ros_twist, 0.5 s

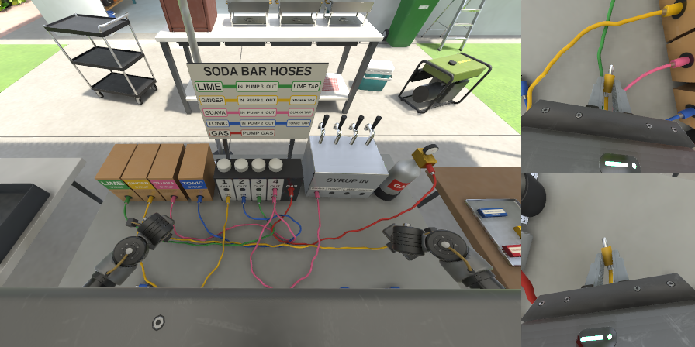R 335 -514 85, 23 -44 -87, -88 -47 1, 16. L 366 394 76, 22 39 -89, 89 -45 2, 16. Base. Head 0 54. Camera 124 0 822, 58 0 -81, 0 -100 0

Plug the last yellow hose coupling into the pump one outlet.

right_twist: {linear: {x: -0.003, y: 0.022, z: 0.097}, angular: {x: -0.14, y: 0.04, z: 0.68}}
right_gripper: {position: 0.000}
left_twist: {linear: {x: 0.035, y: -0.101, z: 0.039}, angular: {x: -0.03, y: -0.02, z: -0.50}}
left_gripper: {position: 0.000}
cmd_vel: {linear: {x: 0.000, y: 0.000}, angular: {z: 0.000}}
head: {pan: 0.00, tilt: 0.00}
